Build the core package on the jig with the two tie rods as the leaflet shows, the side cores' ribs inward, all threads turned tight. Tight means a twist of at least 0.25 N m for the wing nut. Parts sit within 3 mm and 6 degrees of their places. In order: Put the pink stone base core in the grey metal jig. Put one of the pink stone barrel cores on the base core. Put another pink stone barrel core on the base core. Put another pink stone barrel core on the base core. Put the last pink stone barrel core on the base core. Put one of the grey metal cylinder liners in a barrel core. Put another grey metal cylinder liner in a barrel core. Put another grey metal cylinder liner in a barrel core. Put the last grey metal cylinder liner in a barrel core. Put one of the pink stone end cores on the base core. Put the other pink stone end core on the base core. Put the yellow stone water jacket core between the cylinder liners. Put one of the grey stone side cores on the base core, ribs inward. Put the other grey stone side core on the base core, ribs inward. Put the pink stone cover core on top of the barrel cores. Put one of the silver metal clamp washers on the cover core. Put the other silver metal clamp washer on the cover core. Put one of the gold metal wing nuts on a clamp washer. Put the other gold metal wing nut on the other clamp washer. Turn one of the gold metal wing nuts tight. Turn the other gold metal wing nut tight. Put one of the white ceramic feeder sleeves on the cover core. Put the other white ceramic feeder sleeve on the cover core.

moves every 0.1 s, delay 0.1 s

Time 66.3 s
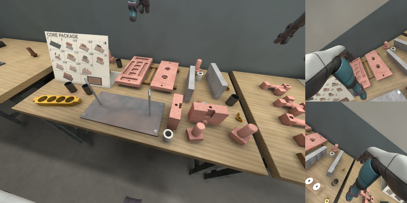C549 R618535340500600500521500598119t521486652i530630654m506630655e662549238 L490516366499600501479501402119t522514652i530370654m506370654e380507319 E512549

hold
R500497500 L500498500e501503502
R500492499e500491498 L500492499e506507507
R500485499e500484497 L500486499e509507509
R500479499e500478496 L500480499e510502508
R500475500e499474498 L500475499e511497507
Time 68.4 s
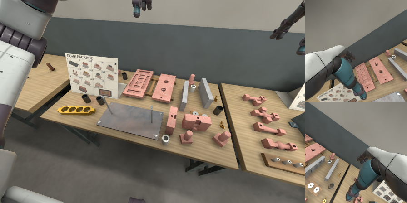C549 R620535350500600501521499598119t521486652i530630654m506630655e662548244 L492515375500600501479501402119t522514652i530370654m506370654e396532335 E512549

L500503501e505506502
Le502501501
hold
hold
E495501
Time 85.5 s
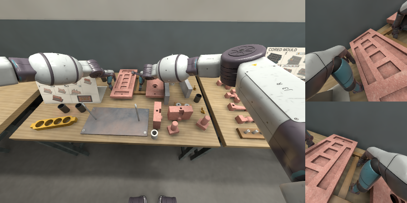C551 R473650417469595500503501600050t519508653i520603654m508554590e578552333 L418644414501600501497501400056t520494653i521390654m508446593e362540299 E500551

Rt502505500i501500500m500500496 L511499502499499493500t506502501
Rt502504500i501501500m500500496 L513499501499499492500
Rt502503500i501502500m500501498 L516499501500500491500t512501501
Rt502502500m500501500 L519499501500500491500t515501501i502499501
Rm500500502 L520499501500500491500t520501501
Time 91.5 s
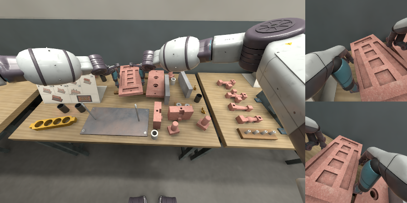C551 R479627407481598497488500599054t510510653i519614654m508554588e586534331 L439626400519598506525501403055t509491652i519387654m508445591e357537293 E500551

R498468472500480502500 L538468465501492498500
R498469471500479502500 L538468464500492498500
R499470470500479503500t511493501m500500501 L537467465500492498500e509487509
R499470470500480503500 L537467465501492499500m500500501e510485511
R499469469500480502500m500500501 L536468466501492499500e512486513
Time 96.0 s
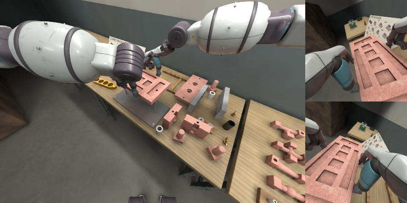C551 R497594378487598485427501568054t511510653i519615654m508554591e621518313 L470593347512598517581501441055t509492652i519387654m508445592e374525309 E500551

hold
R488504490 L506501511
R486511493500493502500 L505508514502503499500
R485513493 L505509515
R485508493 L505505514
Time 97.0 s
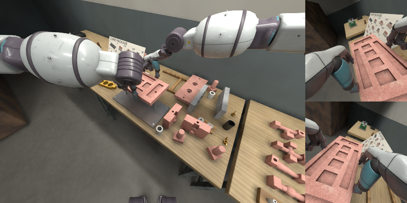C551 R495600381488598485426501567054t511510653i519615654m508554591e618521316 L469600349512598517581500442055t509492652i519387654m508445592e374529309 E500551

hold
R488497485500494502500
hold
hold
hold
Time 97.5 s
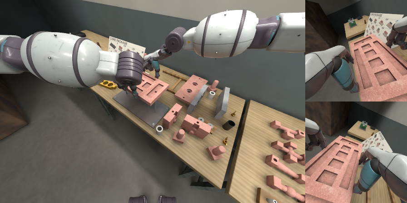C551 R495600381488598485426501567054t510510653i519615654m508554591e618521315 L469600349512598517582500442055t509492652i519387654m508445592e374529309 E500551

R487500485499492503500 L508494507501503500500
R487503484498492504500 L508495505500502501500
R487504483497492504500 L508496505500503501500
R488503484498492504500 L508497506500503500500
R487503484 L508498506
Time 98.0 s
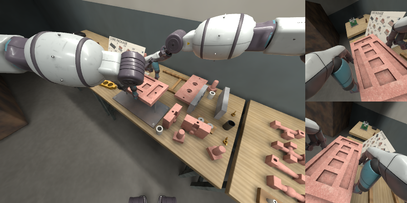C551 R494602381486597483425501566054t511510653i519615654m508554591e618524316 L469601348510598515583501444055t509492652i519387654m508445592e375529310 E500551

R488502484 L507499507e504496502
R488501485 L507499508
R488502485 L507499508
R488502485 L507498508
hold
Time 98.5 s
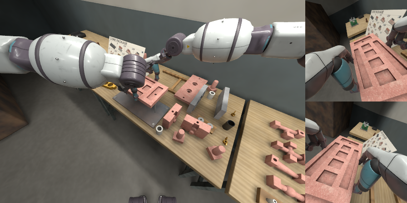C551 R494604381485597483424500565055t511509653i519615654m508554591e618526316 L469603348509598515583501444055t509491652i519386654m508445592e376530311 E500551

hold
L507494508
R488497485e497502502 L507495508502504499500
R488504485 L507501508
R488512485 L507510508
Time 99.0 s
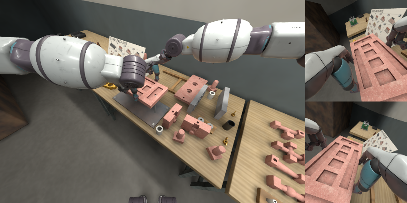C551 R494606381485597483424500565055t511509653i519615654m508554591e618526316 L469604348509599515583501444055t509492652i519386654m508445592e376530311 E500551

R488525484 L507522509
R487532485 L507529509e507514505
R487536485499493502500e493523506 L507532509
R487536484e492523506 L508532509502503499500
R487535484e492524505 L508531509
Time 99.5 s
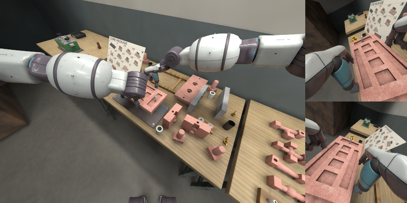C551 R494621380485597482424501565055t511510653i519615654m508554591e616532317 L469620348509599514583501444056t509492652i519386654m508445592e378537312 E500551

R487536483e492526505 L508532509
R487536483e491527505 L508532509
R487536483e492528504 L507532509
R486528484e492523503 L508524510
R486521484e494519502 L508516510
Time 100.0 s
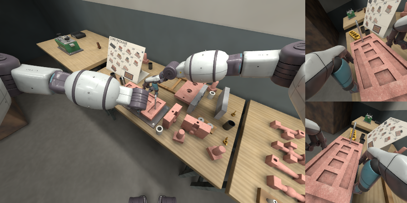C551 R494641380485597482424500565055t511510653i519616654m508554591e613542319 L469639348509599514583501444056t509492652i519386654m508445592e381548313 E500551

R486513483 L508509510
R486511482 L508506509
R486506483e497517500 L508502510
R487504483e499517499 L508500510
R487504483
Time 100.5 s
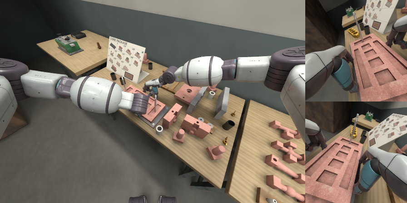C551 R494647381486597482425501566055t510509653i519615654m508554591e612547320 L470646348509599514583500444055t509492652i519386654m508445592e382553314 E500551

hold
hold
R493504492499495504500i503498501m500500501 L502498503t511505501i503502501
R499504501499498504500t510493501i503499501 L497498497t511507501i503500501
R503503505500501503500t510492501i503502501m500500502 L495498494t510508501i503498501m500500501
R506501507501503502500t509493500i502503500 L495496493t508507500i501497500
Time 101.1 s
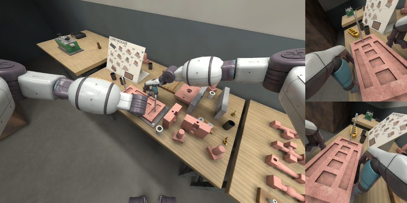C551 R494647382485597481425502566057t513506653i520613655m508554592e611549320 L469646348510598515582500443056t513493653i520387655m508445592e380553313 E500551

R506496505501503502500t508494500i500502500 L497492496t506505500
R504490501t506495500 L499488499e498489500
R502483500500500501500t505496500 L500483500t501501500
R501477500 L500481500
R505466502500502500500e509480496 L500487499
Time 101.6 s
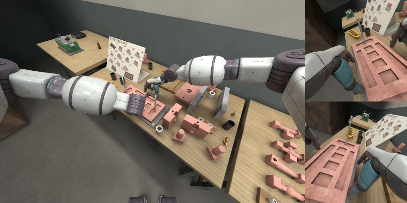C551 R496643384483597482427499569066t521499653i521616655m508554593e614548319 L467641346510598516581501442066t522501653i521384655m508445593e378550312 E500551

R511456505500504500500t500501500e514472493
R515450506500505500500t498502500e516471491
R515451505499504500500t497502500e514474491 L500500500
R514450507499504500500e512473491
R514450507499504500500
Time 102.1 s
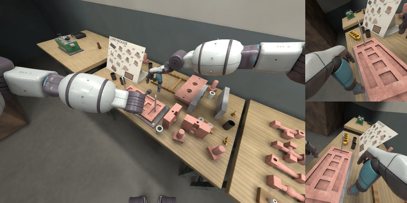C551 R501621386482597484431499573066t522499653i521616655m508554593e620535316 L467637346510598516581501442066t522501653i521384655m508445593e377549312 E500551

R514450506499505500500
R514451506500505500500
R513452506500504500500e508478491
R513457506499504500500e506478492
R509468504
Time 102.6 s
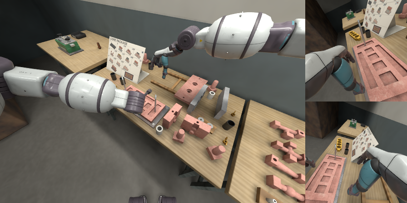C551 R509595390480597485438499578065t521499653i521616655m508554593e627524310 L467638346510598516581501442066t522501653i521384655m508445593e377549312 E500551

R506481503500502499500
R503490502
R501496501500500500500
R500500500
hold
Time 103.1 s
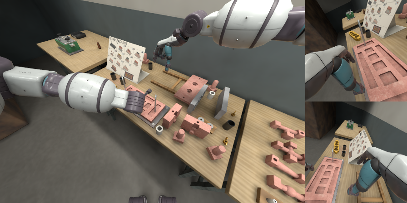C551 R512585391480597485440500580065t521499653i521616655m508554593e628518308 L467637346510598516581501442066t522501653i521384655m508445593e377549311 E500551

hold
R499500499
R497499498498501502500
R494499497497503504500
R492498496496504506500
R489497494494505508500
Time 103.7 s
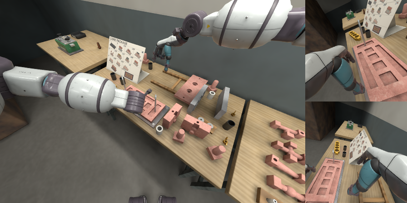C551 R510585390477596483442500581065t521499653i521616655m508554593e628519308 L467637346510598516581501442066t522501653i521384655m508445593e377549311 E500551

R486495493492506510500e500501500
R483494492490508512500e499502501
R481491491489509514500
R480493490486510515500
R479487491485512517500
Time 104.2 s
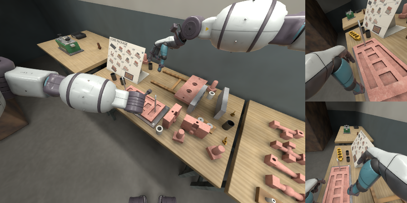C551 R502582386457586473452504588065t521499653i521616655m508554593e629522309 L467638346510598516581501442066t522501653i521384655m508445593e377549312 E500551

R478485491482513518500e503507499
R479484491480514520500e504507498
R479480492478514521500e504509498
R480477494476515522500
R483478497473516523500
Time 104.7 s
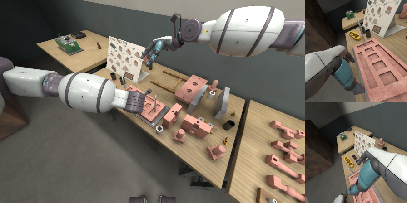C551 R489571381425555463470522593065t521499653i521616655m508554593e630525308 L467637346510598516581501442066t522501653i521384655m508445593e377549311 E500551

R486477500471517524500
R489477502469517524500
R491477504467516525500
R495478508465516526500
R499481511463517526500
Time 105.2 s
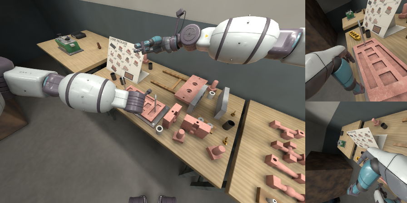C551 R481557382403499475479560577065t521499653i521616655m508554593e631532307 L467638346510598516581501442066t522501653i521384655m508445593e377549312 E500551

R503484513462517526500
R507489514461516527500
R510494515459515527500
R512498516458515527500
R513503516457515527500
